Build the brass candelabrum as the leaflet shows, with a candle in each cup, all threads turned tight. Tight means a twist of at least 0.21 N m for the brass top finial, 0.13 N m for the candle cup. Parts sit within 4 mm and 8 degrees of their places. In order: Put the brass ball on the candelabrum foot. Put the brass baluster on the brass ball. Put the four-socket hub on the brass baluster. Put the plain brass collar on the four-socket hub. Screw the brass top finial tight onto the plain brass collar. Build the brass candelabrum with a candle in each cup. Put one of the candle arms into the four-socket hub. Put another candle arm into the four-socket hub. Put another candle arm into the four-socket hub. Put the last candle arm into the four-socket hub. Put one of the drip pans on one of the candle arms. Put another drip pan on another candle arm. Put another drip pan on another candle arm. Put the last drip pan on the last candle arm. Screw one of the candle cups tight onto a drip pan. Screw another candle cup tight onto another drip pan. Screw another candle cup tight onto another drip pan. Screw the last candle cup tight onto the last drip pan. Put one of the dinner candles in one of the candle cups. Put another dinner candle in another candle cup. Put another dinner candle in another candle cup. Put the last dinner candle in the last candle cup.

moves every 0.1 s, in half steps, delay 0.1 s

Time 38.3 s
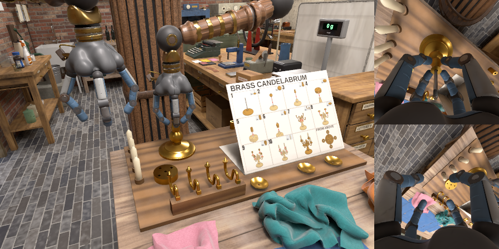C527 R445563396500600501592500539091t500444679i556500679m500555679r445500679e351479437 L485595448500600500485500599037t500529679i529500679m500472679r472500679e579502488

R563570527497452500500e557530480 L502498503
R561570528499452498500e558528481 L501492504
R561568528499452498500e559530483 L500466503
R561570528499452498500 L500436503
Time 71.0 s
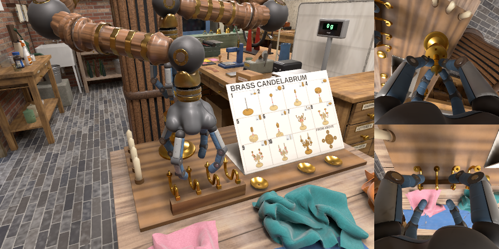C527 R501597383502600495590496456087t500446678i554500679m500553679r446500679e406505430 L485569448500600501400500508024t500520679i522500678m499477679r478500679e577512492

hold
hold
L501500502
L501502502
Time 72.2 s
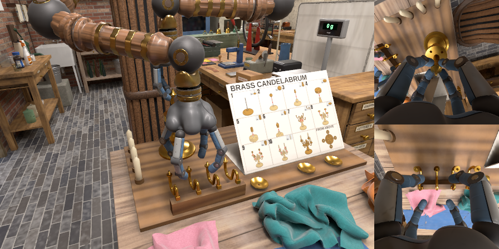C527 R501597383502600495590496456087t500446678i554500679m500553679r446500679e406505430 L485570448501600500435501576024t500520679i522500678m500477679r478500679e580502489

L501502502501598502500e508458487
L501502502501600502500
L501502502500600500500e504460488
L501502502500598500500
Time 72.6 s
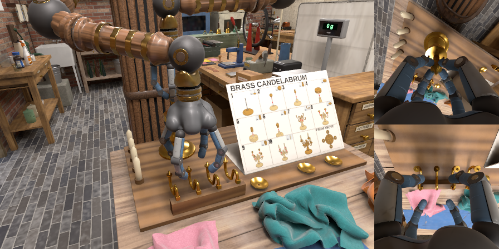C527 R501597383502600495590496456087t500446678i554500679m500553679r446500679e406505430 L485570448500600500503500600024t500520679i522500678m500477679r479500679e582493485

L501502502500598500500e501460487
L501502502500598500500
L501502502500600500500
L501502502500600500500e498466490
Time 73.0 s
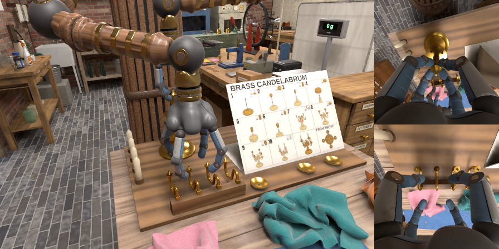C527 R501597383502600495590496456087t500446678i554500679m500553679r446500679e406505430 L485570448500600499570501571024t500520679i522500678m500477679r478500679e582484483

L498502501500598500500
L498502501502598499500i486498493m499518491
L498502501500598500500e493470490
L498502501500596500500
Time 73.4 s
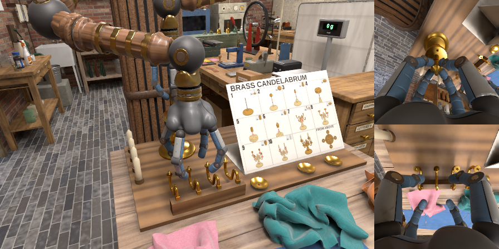C527 R501597383502600495590496456087t500446678i554500679m500553679r446500679e406505430 L485570448500600500600500505024t500520679i522500678m500477679r478500679e582477481

L500502503500594500500
L500502503500594500500e495478493
L498502501500594500500
L500502503500594500500e489476491
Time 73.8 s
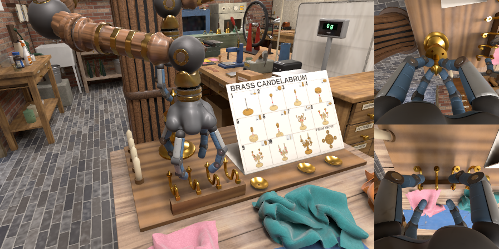C527 R501597383502600495590496456087t500446678i554500679m500553679r446500679e406505430 L485570448499600500579500438024t500520679i522499678m499477679r478500679e581471479

L498502504500596500500
L498502504500596500500
L498502504500594500500i487499493m501518490e490482492
L498502504500594500500
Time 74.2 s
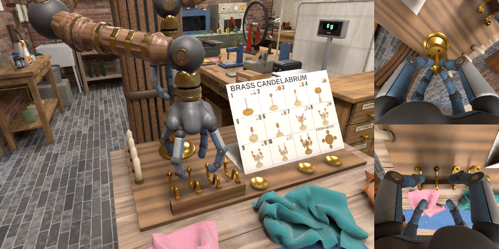C527 R501597383502600495590496456087t500446678i554500679m500553679r446500679e406505430 L485570448499600500519500402024t500520679i522499678m499477679r478500679e579466478

L498502504500594500500e490480492
L500502503500596500500
L501502504500596500500
L501502504500594500500e491484494
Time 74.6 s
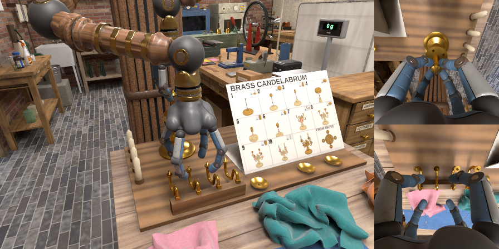C527 R501597383502600495590496456087t500446678i554500679m500553679r446500679e406505430 L485570448499600501450500413024t500520679i522499678m500477679r478500679e577461476

L501502504500570500500
L501502504500532500500
hold
hold
